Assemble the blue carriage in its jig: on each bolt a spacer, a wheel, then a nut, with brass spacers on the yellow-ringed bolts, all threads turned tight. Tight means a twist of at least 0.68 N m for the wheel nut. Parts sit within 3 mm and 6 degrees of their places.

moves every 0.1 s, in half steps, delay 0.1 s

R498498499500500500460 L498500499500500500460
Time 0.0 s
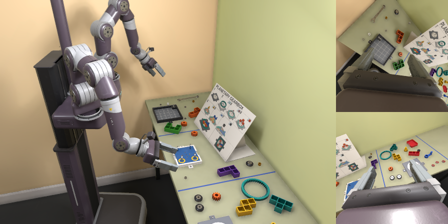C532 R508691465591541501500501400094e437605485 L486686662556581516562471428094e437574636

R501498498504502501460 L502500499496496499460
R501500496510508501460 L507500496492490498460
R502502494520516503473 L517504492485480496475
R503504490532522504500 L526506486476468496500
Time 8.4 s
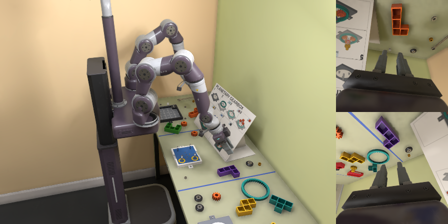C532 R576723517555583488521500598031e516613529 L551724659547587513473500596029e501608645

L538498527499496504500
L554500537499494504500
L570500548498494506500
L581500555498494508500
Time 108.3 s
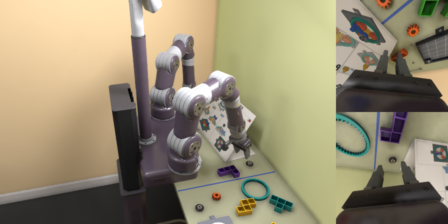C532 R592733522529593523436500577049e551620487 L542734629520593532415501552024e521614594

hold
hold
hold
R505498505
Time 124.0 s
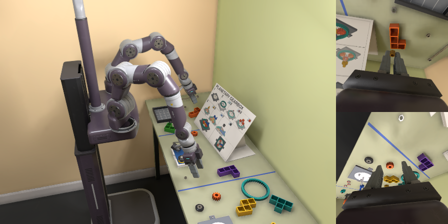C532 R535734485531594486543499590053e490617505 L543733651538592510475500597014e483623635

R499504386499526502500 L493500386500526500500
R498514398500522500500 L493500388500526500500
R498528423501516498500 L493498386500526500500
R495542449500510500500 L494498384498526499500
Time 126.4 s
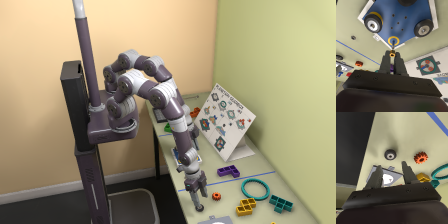C532 R535748461526594481559500581053e494631491 L536744541532592478557500582014e481637579

L498498501500502500500
hold
hold
hold
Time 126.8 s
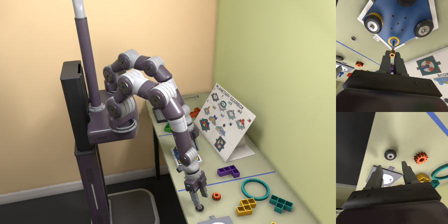C532 R535748461526594481559500581053e494631491 L536744541531592478557500582014e481637579

hold
R497496503
R497496505 L497500503
Re505498497 Le500504500
L499498504
hold
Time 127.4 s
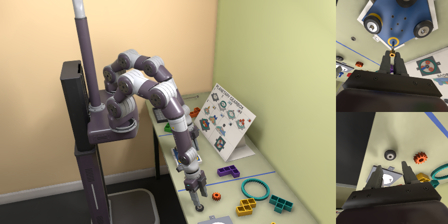C532 R535748461526594481559500581053e495631490 L536744541531592478557500582014e481637579

hold
L498502501
L498506501501500498500
L498510501
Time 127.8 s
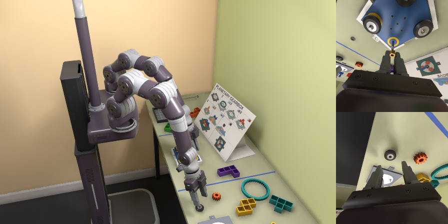C532 R535748461526594481559500581053e495631490 L536745541532592478557500582014e482637579

L498510501
L498508501
L498504501
hold
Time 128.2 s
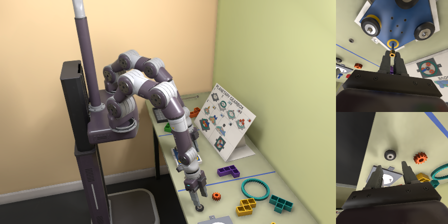C532 R535748461526594481559500581053e495631490 L536747541532592478557500582014e482639578

hold
hold
R498506501500500500496 L498502501
R498516499 L498510501
R499530498 L499518502
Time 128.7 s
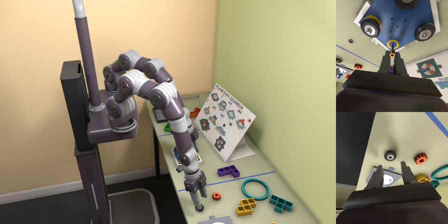C532 R535749461526595481559500581049e495632490 L536748541532592478557500582014e482640578

R499540498 L499524502
R498540499 L498524501
R498532501 L498520501
R498518501 L498512501
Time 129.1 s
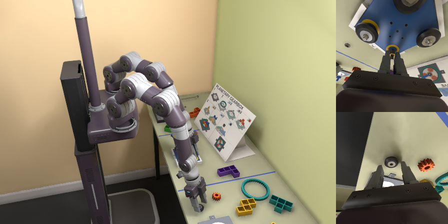C532 R535758460526595481559500581049e497640488 L536754541532592478557500582014e483645577

R498508501498500499487 L498506501500500500512
hold
L498498501
R499498502500500500500
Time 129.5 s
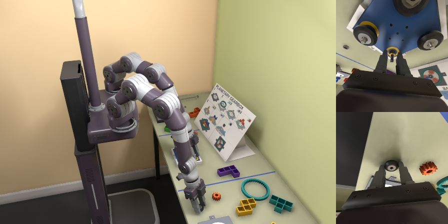C532 R535760460526594480559500581038e498641488 L536755541532592478557500582026e483646577

R499496502 L498496501
R498488501 L498488501
R498474501 L498476501
R498456501e498460499 L498454501e498490501
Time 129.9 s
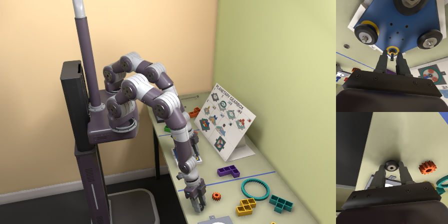C532 R535757460526595481559500581038e497639488 L536752541532592478557500582026e483644578

R498438499 L499438504500498500500
R497424503 L498430514499494502500
R500418508500498500500 L495434528499490504500
R500428525500494500500 L497446549497480505500
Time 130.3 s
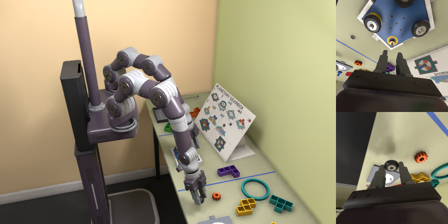C532 R535742461527594481559500581038e494626491 L536739544532593479554501584026e479633581

R500444546500490500500 L497464572496468507500
R502464571500484500500 L496482594497458512500
R500480591499480502500 L494494608496450514500
R501492606500474500500 L494498614494446513500
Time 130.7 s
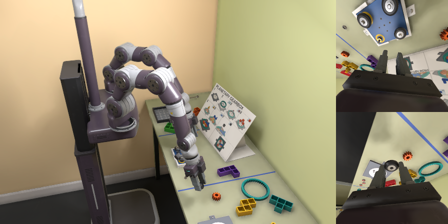C532 R535734474529594483549500587038e492617499 L535734562530594485527507596026e479625591

R503496613500472500500 L494500616495444511500
R502498616502470501500 L494500616495444511500
R501498618502468501500 L492500614495442511500
R501500618502466501500 L492500614495440511500
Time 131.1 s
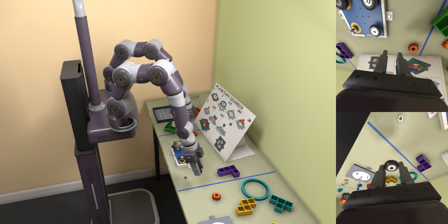C532 R535734498531594490529500596038e493614512 L534734587526596492484513598026e481621602

R502500616500466500500 L494500616495440511500
R500500618500464500500 L494500616495440511500
R500500616502464501500 L492500616495438509500
R499502612502466501500 L492498614497438510500
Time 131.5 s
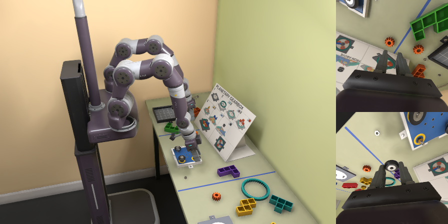C532 R536734522532595498504501600038e494614525 L533734612521598498442514580026e482620615

R499506605502468499500 L492498614497438510500
R498518586502472499500 L492500614495438509500
R497532564502480501500e507514520 L492500614496438507500e512506563
R500538539500488500500 L494500614496438507500
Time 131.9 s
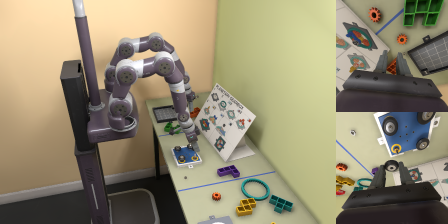C532 R536738540532595505484500599038e496617534 L532734636514599502412512546026e484621629

R499538520 L495500612496438507500
R498528508 L493500612496440507500
R498514501 L491500611498440508500
R498504499 L493500612498440508500
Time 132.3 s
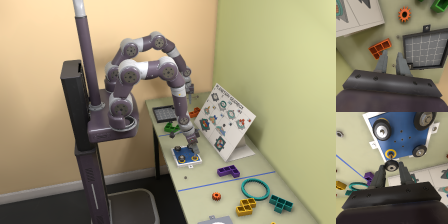C532 R536744543532595505482501598038e498623536 L531734660507600502400507502026e484624642

L493500610496444507500
L494508600496450507500
L494518585498456506500
L496534563501468504500
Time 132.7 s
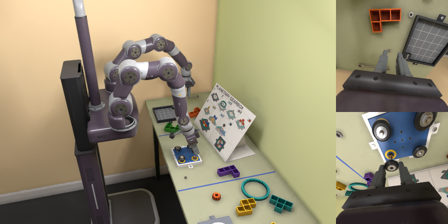C532 R536744543532595505482501598038e498623536 L530736682501600500407501464026e484633655

L497546541501478502500
L497548520
L497544505
L498532499
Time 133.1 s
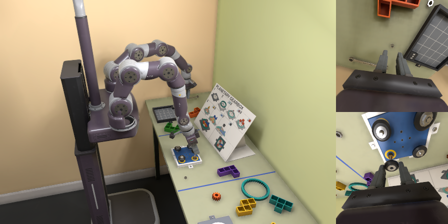C532 R536744543532595505482501598038e498623536 L530746687499600500410500455026e486643659

L501518498
hold
hold
hold
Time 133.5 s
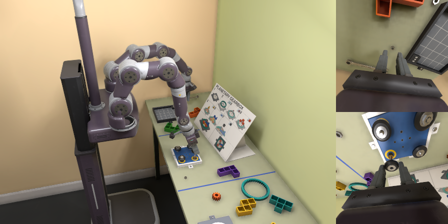C532 R536744543532595505482501598038e498623536 L530749687500600501410500456026e486645659

hold
hold
R499500496 L499498498
hold
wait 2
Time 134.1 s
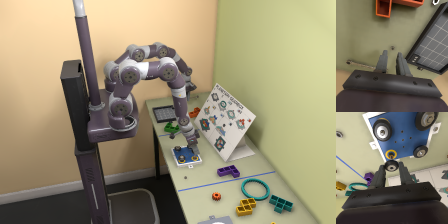C532 R536745543532595505482501598038e499623536 L530749687500600501410500456026e486645659

R498504499
R498508499
R499510498
R499512498
R500510500
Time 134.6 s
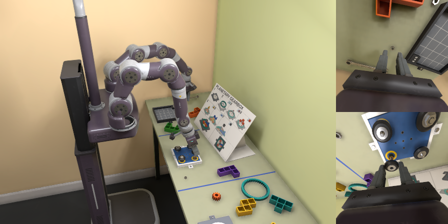C532 R536747543532595505482501598038e500626536 L530749687500600501410500456026e486645659

R498506499
hold
hold
hold
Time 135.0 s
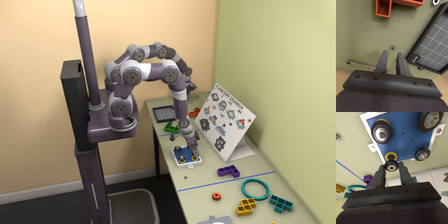C532 R536748543532595505482501598038e500626536 L530749687500600501410500456026e486645659

R499504498 L497506497498500499497
R499510498 L497516495
R499516498 L499530496
R499518498 L499540498
R499514498 L499540498
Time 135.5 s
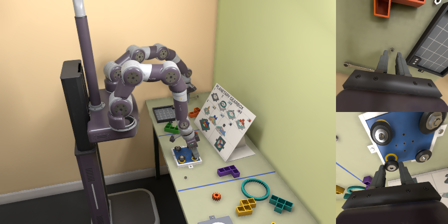C532 R536751543532594505482500598038e502630537 L530754687500600500410500456023e487650660

R499508498500500500510 L499532498
L499520498
R499498498 L499510498500502500477
R498488499 L498502499
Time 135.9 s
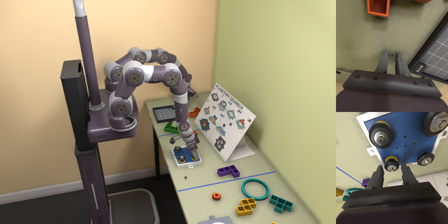C532 R536753543532595505482500598048e502631536 L530761687500600500410500456023e488655660

R498476499 L498498499
R498456499 L496490499
R498442499500496500480 L497478497
R498436499495486503500 L498458499
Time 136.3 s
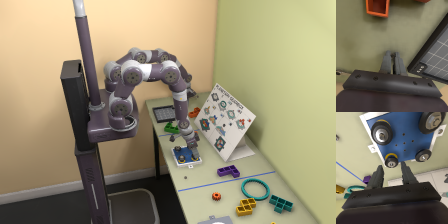C532 R536746543532594506482501598048e498623536 L530760687500600499410499456012e487653660

R497440497490474506500 L498442499
R496456499485456508500e496462499 L501428498e497476497
R496474499482440512500 L499422496500498500500
R497490497482438512500 L498436491502496501500
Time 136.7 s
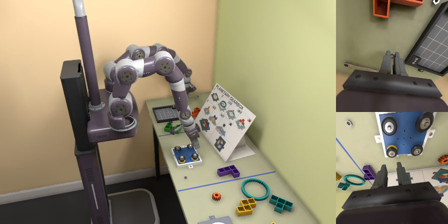C532 R536735543527596505457507590028e496614536 L530747687500600500410500456012e484643658

R497496497487444511500 L498456485500494500500
R496498499489450511500 L499466481500494500500
R497498497491454510500 L499472479500494500500
R497500497492462506500 L498482477499494502500
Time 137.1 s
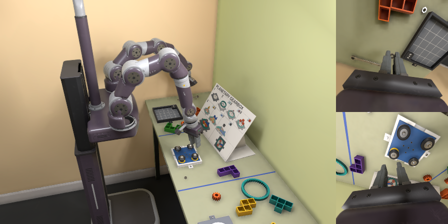C532 R535734543516599503424511564028e501612536 L530737684500600500412500452012e483635655

R494500498495470505500 L496488476500492500500
R496500499497472505500 L496494476500492500500
R498498499497472505500 L498492477500492500500
R498498499497472505500 L498492475500492500500
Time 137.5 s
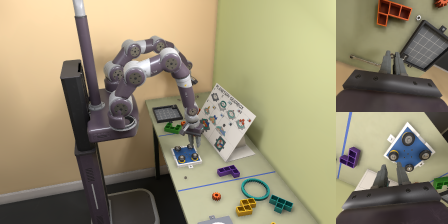C532 R535734542512599502410510543028e502613536 L530735679500600500415500447012e483633652

R496498499496472507500 L498492475500492500500
R494500498495460509500 L497496449498484499500
R494500498495444511500 L497496418500474500500
R497498497497448512500 L495496401500470500500
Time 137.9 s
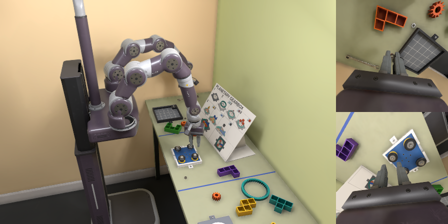C532 R534734543505600501401505516028e503614537 L530735670500600500421500439012e483629646

R497498497498464508500 L496498398500470500500
R498498499499482504500 L496498398498470499500
R498498499 L496498400498470499500
L496498400498470499500
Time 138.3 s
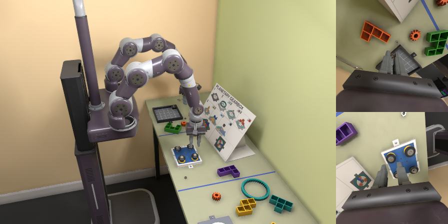C532 R534734542500600500400499493028e504614537 L529734647500600500437500422012e484625634

L498498400500472500500
L496498400499472502500
L498498400498472499500
L498498408498476499500
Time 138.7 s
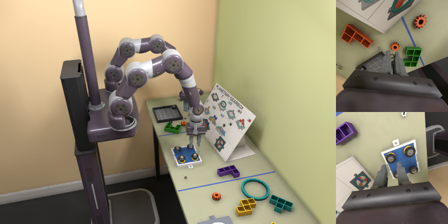C532 R534734542500600500400500493028e504614537 L529734625500600501455500411012e484623621

L496498420498480499500
L497500443498484499500
L498500462500490500500
L499498481500494500500
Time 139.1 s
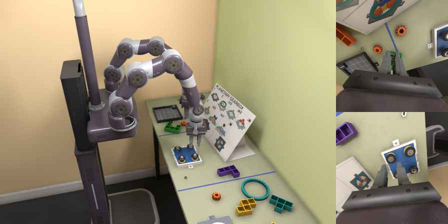C532 R534734542500600500400500493028e504614537 L528734610500600500468500405012e484623613

hold
hold
hold
hold
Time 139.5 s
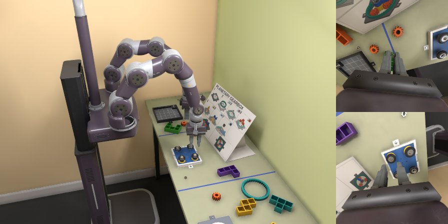C532 R534734542500600500400500493028e504614537 L528734609500600500470500405012e484623613

R498498501
L498500501
hold
R498498501
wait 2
B500498500
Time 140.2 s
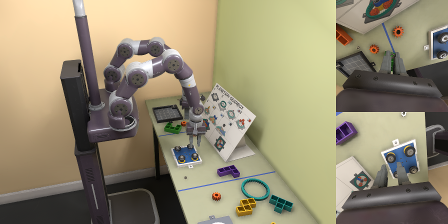C532 R534734542500600500400500493028e504614537 L528734609500600500470500405012e484623613

B498489500
B495475500
L500496494 B492461500
B490451499
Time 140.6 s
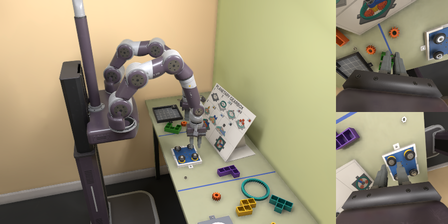C532 R534734534500600499400500493028e504614527 L529735600500600499470499405012e484623603

B489445499
B488443499
B489446499
B491453499
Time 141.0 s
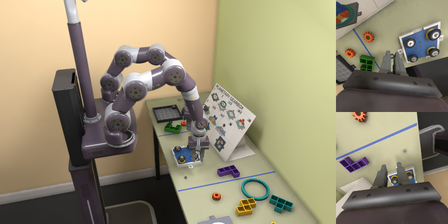C532 R535734507500600500400500493028e505614502 L530734573500600500470500405012e485623578

B493463500
B495476500
B498490500
hold
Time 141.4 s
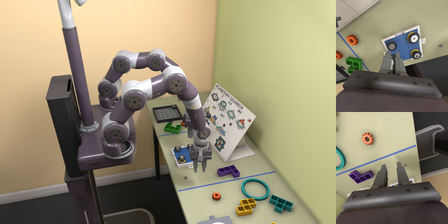C532 R535734495500600500400500493028e505614491 L530734561500600501470500405012e486623567

hold
hold
hold
hold
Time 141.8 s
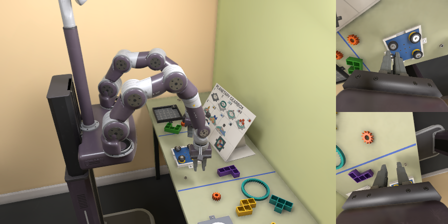C532 R535734496500600500400500493028e505614491 L530734563500600500470500405012e486623567

hold
hold
hold
Re492506498 L498506501
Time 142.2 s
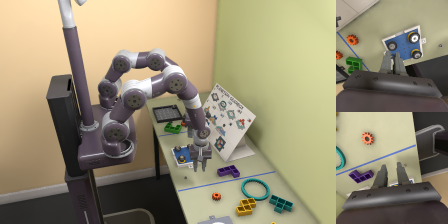C532 R535734496500600500400500493028e505614491 L530734563500600500470500405012e486623567

L498516499
L498526499
L498534499
L498538501
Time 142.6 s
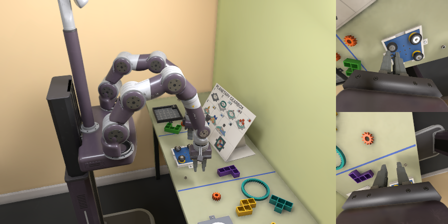C532 R535734496500600500400500493028e504615491 L530740562500600500470500405012e487628567

L499534502
L498522501
L498510501
hold
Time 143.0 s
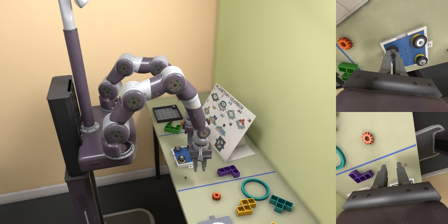C532 R535734496500600500400500493028e504615491 L530746563500600500470500405012e489632567

L498500499
hold
hold
L498502499
L498508499
